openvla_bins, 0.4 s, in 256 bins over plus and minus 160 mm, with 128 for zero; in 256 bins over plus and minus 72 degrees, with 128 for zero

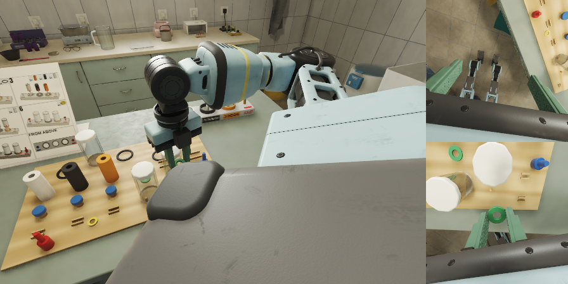R -83 46 514, 0 76 65, 80 -39 45, 29. L -299 103 164, 0 77 64, 34 -60 72, 110. Base. Head -70 40. Camera 502, 0 -77 -64

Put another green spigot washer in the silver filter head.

140 74 166 127 128 128 57 128 128 128 128 128 128 255 128 128 128 128 128
